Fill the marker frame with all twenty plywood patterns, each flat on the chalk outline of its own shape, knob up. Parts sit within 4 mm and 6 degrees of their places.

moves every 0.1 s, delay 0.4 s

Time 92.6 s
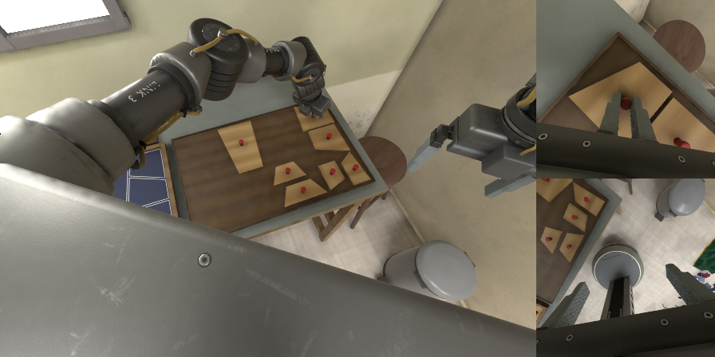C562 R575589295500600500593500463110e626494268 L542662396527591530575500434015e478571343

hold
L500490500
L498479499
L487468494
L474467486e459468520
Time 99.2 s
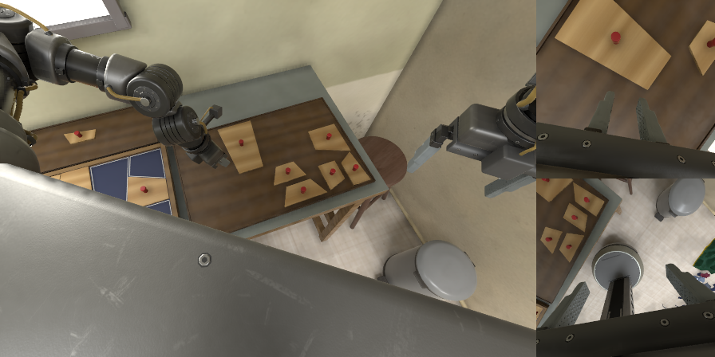C562 R575589295500600500593500463110e626494268 L473651345524595521567500426033e402560344

L551500518499503501500
L550500517499503501500
L551499517499502501500
L551500518499502502500
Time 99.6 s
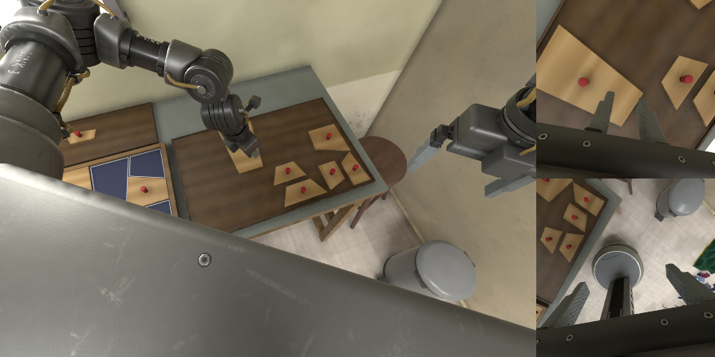C562 R575589295500600500593500463110e626494268 L495651353522596519564500423033e425559352

L552500518499503502500
L551500517499503502500
L550500517499502501500
L550500518499502501500
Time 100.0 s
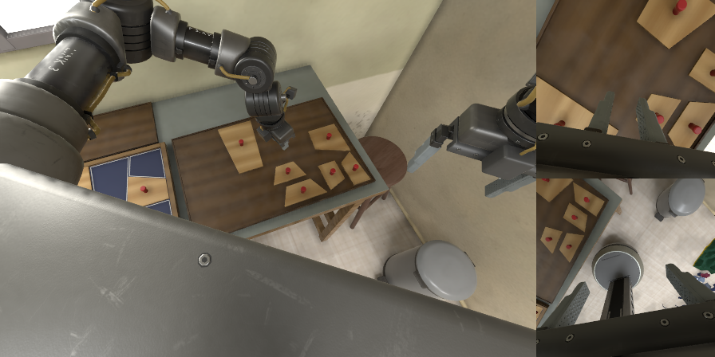C562 R575589295500600500593500463110e626494268 L517651360520597516561500421033e447559353

L548503517499503501500
L544506516500503501500
L530510511
L517512506501501501500
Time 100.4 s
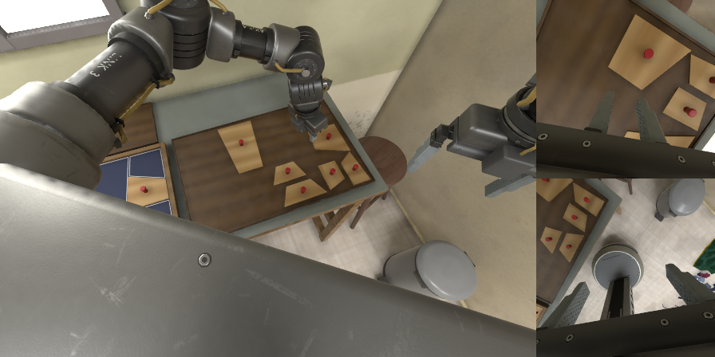C562 R575589295500600500593500463110e626494268 L538651367518597512558499419033e470560348

L505510503
hold
hold
hold
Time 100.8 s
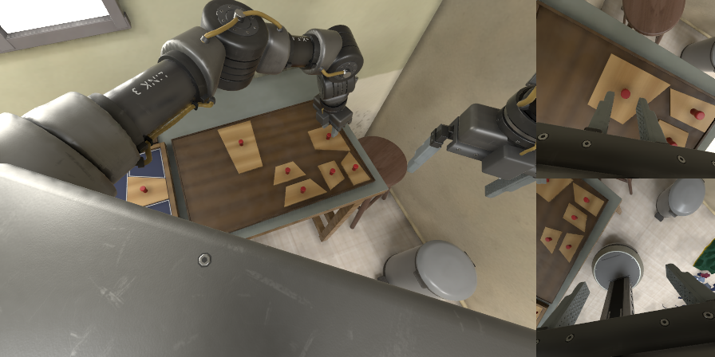C562 R575589295499600500593501463110e625494268 L552655372517598511556500417033e489564339

L500507500
L500515500500500500494
L500518500
L500514500500500500476
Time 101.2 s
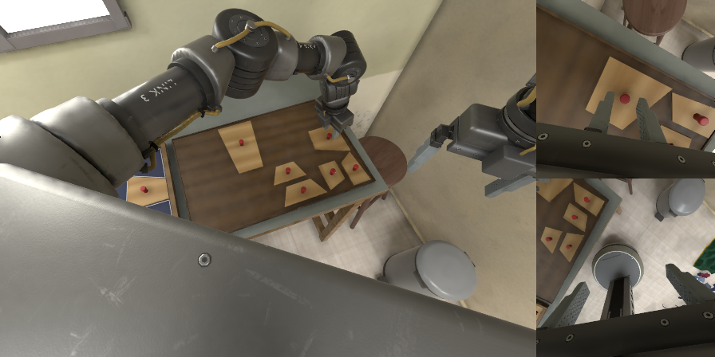C562 R575589295500600500593500463110e626494268 L552656372517598512556500417033e490564338

L500507500
hold
hold
L499502500500500500494
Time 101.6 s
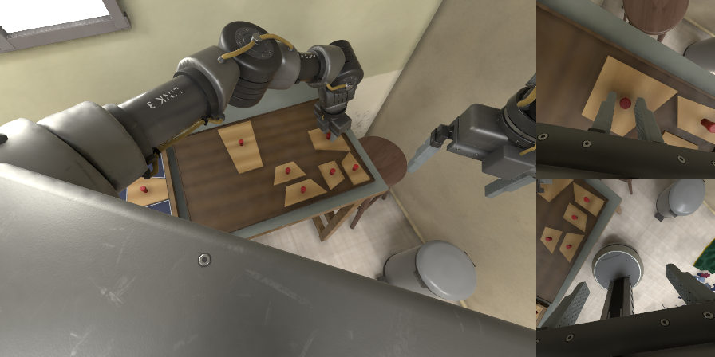C562 R575589295500600500593501463110e626494268 L552662372517598511556500417015e492569336

hold
hold
hold
hold
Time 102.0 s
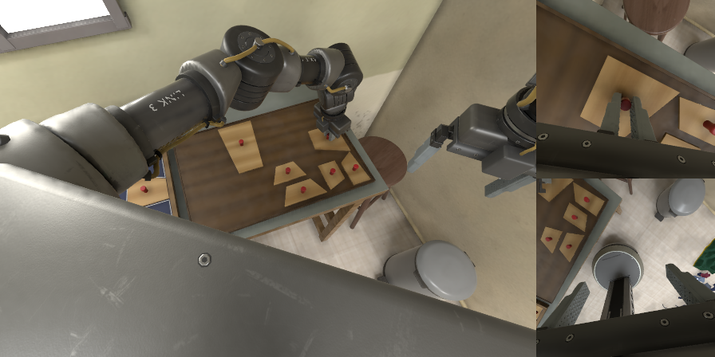C562 R575589295500600500593501463110e626494268 L552662373517598512556500417015e492569336

L499491500
L497480499
L486468498
L472466495
L457475493
L448488491
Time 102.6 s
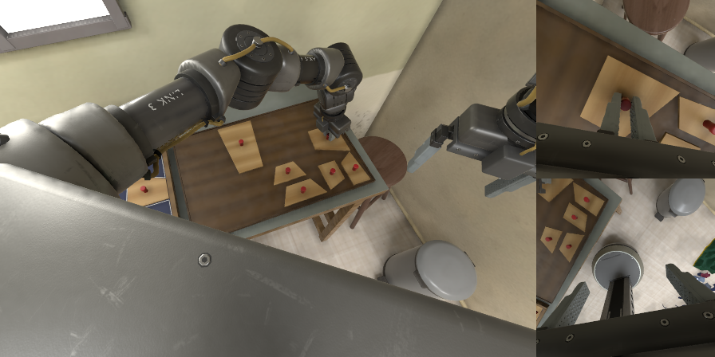C562 R575589295500600500593501463110e626494268 L552662372517598512556500417015e491568336

L444497490e441492519
L444499490e443493514
L443500489e443495510
L444500489e445496506
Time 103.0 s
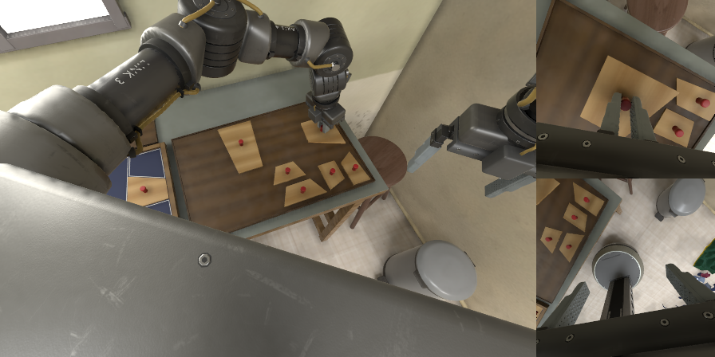C562 R575589295499600500593501463110e626494268 L539649370517598512556501417015e469558349

L443500489
L443500490
L443500490499501500500
L444500490
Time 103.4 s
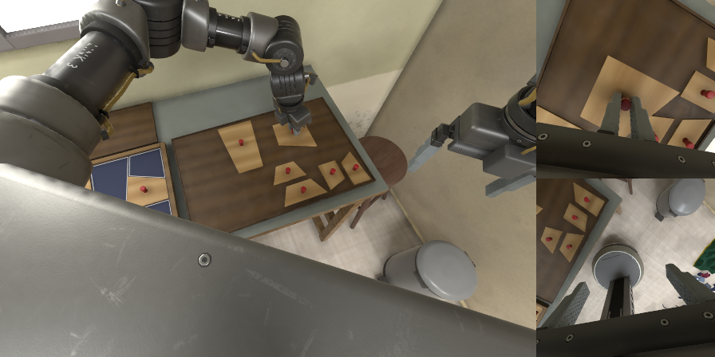C562 R575589295499600500593501463110e626494267 L519648367517598512556500417015e451555353

L445500490
L445500490
L445500490e448497481
L444500489e448494478
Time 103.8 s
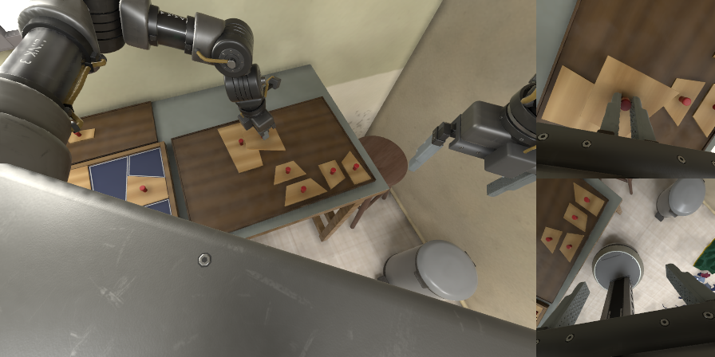C562 R575588295499600500593501463110e626494267 L492647362518598512555500417015e422554351

L445500490
L445501490
L445499490
L445500489
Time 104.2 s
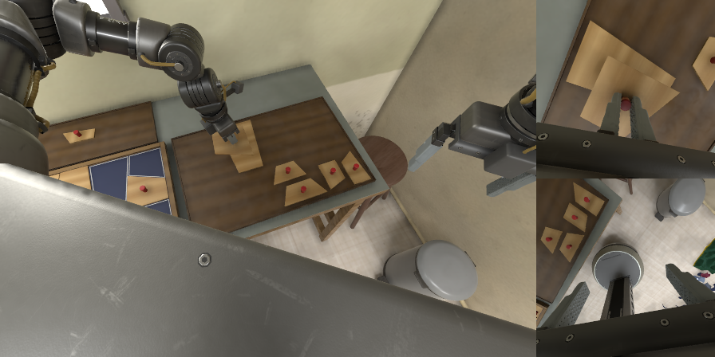C562 R575589295499600500593501463110e626495268 L469649358518598511555500416015e399554344

L444500490
L445500490
L446500490
L446502490500501501500
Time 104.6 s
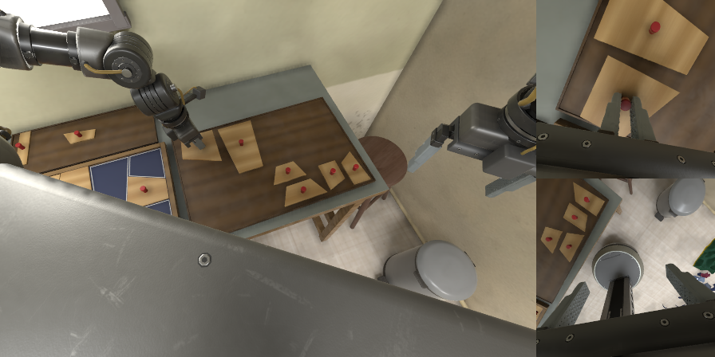C562 R575589295499600500593501463110e626494267 L446648354518598511555500416015e378553330

L450510491
L458518493
L475521496
L490520498
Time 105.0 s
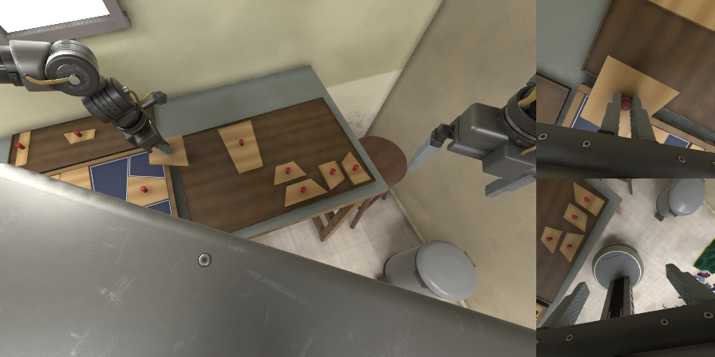C562 R575589295499600500593501463110e626494267 L422648350518598511555500416015e362552311

L499513500
hold
hold
L500499499
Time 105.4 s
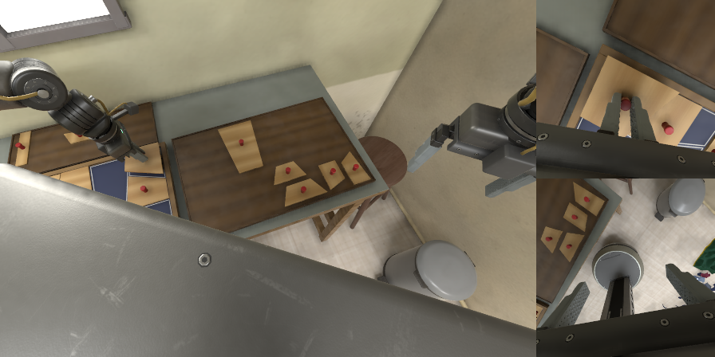C562 R575589295500600500593500463110e626494268 L408656347517598511554500416015e358554305

hold
hold
L500501500
L500502500e500496502
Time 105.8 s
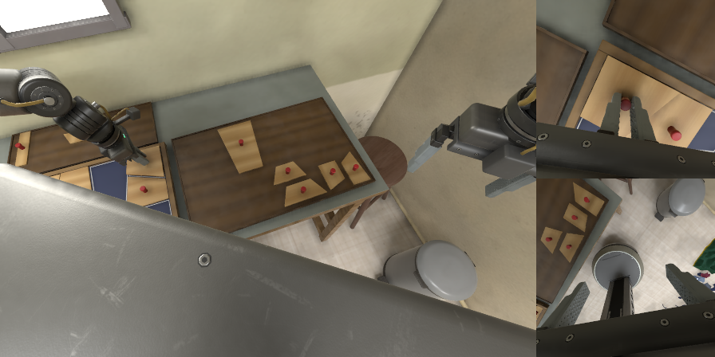C562 R575589295500600500593501463110e626494268 L408658347517598511554500416015e358555305

L500504499
L501505500
L500506499
L500503500500500500511
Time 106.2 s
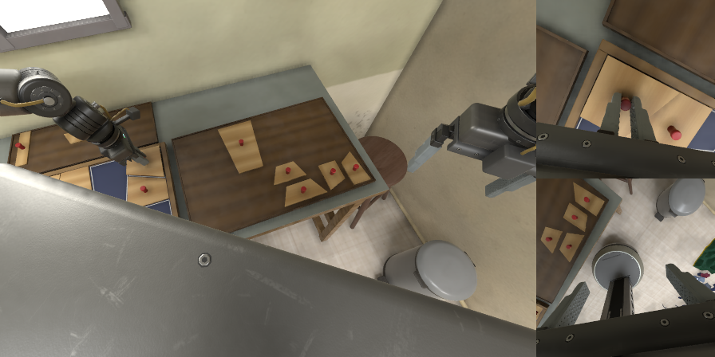C562 R575589295500600500593500463110e626494268 L408658347517598511554500416015e358554306

L500501500
hold
hold
hold
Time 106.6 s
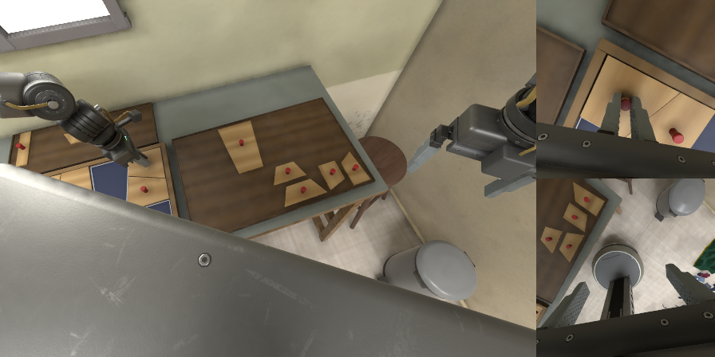C562 R575589295500600500593500463110e626494268 L408660347517598511554500416015e359555307

hold
L500490500
L503481500
L518477504499500501500
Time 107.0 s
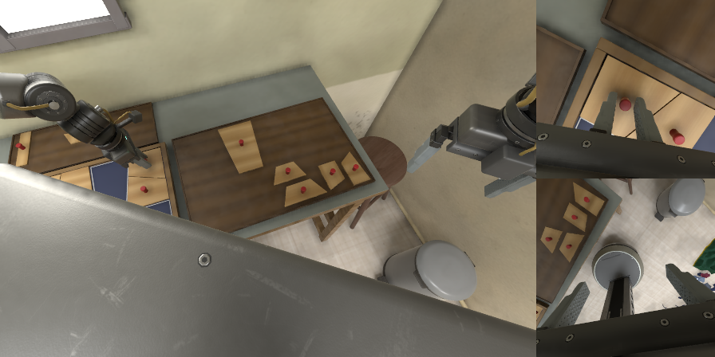C562 R575589295500600500593500463110e626494268 L408661347517598511554500416026e359555307

L533480509498499502507
L545488513498500503500
L549495514498500504500
L551499514498500504500
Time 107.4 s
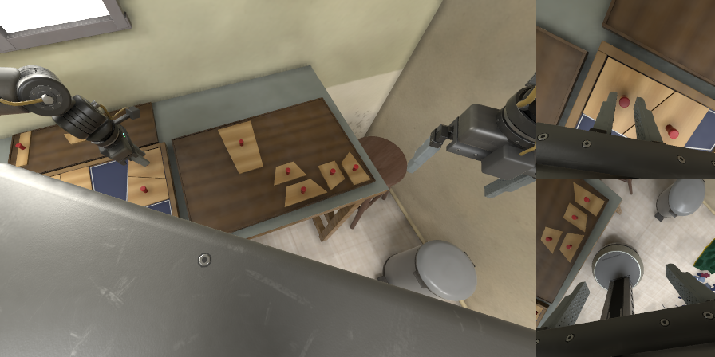C562 R575589295500600500593500463110e626494268 L411655348517598511554500416026e359553307

L550500513498499503500e545497546
L550500512498500503500e549497543
L549499512498500504500
L551499513497500504500
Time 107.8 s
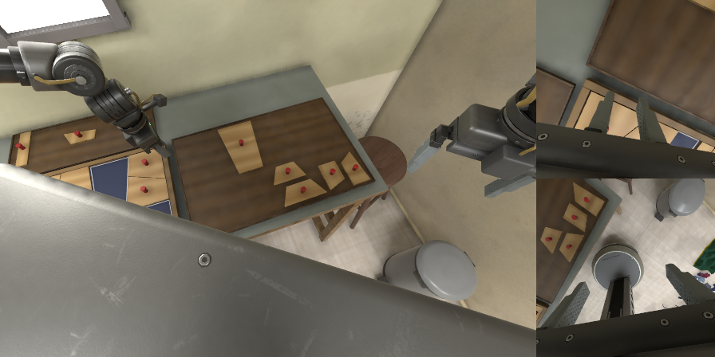C562 R575589295500600500593500463110e626494268 L430651353512599508555500416033e373553325

L550500514498499503500
L550500514498499503500
L550501513498500503500
L547503512498500503500
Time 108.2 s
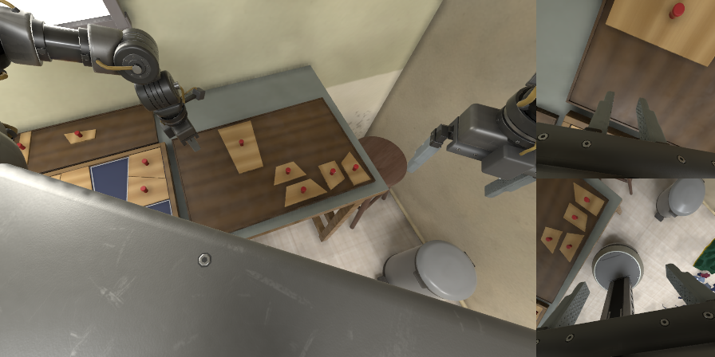C562 R575589295500600500593500463110e626494268 L451651358507600505555500417033e395553342

L541507510498500503500
L529511508
L516512504500500501500
L505508501
